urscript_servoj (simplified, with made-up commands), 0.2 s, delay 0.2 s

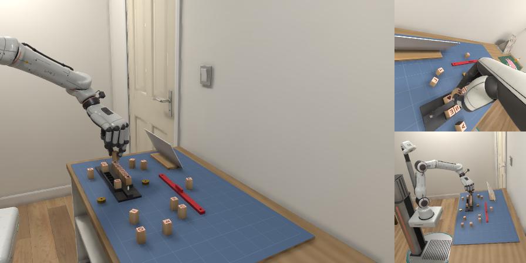R joints -42 6 108 -63 80 80, 524 237 104, 1 2 -100, 70 -71 0, 4, tips 22 49 176, 23 85 178, 9 63 90, -14 59 80, -31 59 72. Torso joints 359. Base. Camera 344 -891 489, 41 87 -26, 91 -42 3
servoj([-0.7245, 0.1097, 1.8810, -1.0986, 1.4038, 1.4048])
rq_move(248)
set_thumb([0.022, 0.049, 0.176])
set_index([0.023, 0.085, 0.178])
set_middle([0.009, 0.063, 0.090])
set_ring([-0.014, 0.059, 0.080])
set_little([-0.031, 0.059, 0.072])
set_torso([0.359])
set_base([0.000, 0.000, 0.0000])

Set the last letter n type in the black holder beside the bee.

servoj([-0.6620, 0.1795, 1.8036, -1.1446, 1.8265, 1.6087])
rq_move(255)
set_thumb([0.022, 0.059, 0.173])
set_index([0.024, 0.075, 0.175])
set_ring([-0.015, 0.060, 0.079])
set_little([-0.030, 0.059, 0.073])
set_base([0.000, 0.000, 0.0002])
